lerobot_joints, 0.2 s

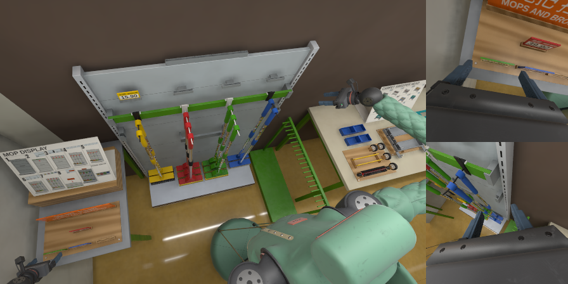R joints 73 109 -73 126 103 -42 -12, 564 -585 472, 65 30 -70, 43 -90 0, 60. L joints 61 89 -98 65 138 -40 -66, 554 995 103, 45 -13 -88, -26 -96 0, 102. Torso joints 860. Base. Camera 295 339 1355, 32 -27 -91, -48 -87 9
{"right_j1.pos": 72.9, "right_j2.pos": 109.0, "right_j3.pos": -72.7, "right_j4.pos": 125.8, "right_j5.pos": 103.3, "right_j6.pos": -42.2, "right_j7.pos": -11.6, "right_grip.pos": 54, "left_j1.pos": 60.7, "left_j2.pos": 89.3, "left_j3.pos": -98.0, "left_j4.pos": 65.3, "left_j5.pos": 138.5, "left_j6.pos": -39.9, "left_j7.pos": -65.8, "left_grip.pos": 93, "t1.pos": 859.7, "forward.pos": 0.0, "left.pos": 0.0, "turn_left.pos": 0.0}

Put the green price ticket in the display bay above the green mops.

{"right_j1.pos": 72.9, "right_j2.pos": 109.1, "right_j3.pos": -72.8, "right_j4.pos": 125.7, "right_j5.pos": 103.4, "right_j6.pos": -42.2, "right_j7.pos": -11.7, "right_grip.pos": 54, "left_j1.pos": 60.4, "left_j2.pos": 89.2, "left_j3.pos": -98.1, "left_j4.pos": 64.7, "left_j5.pos": 139.0, "left_j6.pos": -39.7, "left_j7.pos": -66.4, "left_grip.pos": 93, "t1.pos": 859.7, "forward.pos": 0.1, "left.pos": -0.1, "turn_left.pos": 0.0}
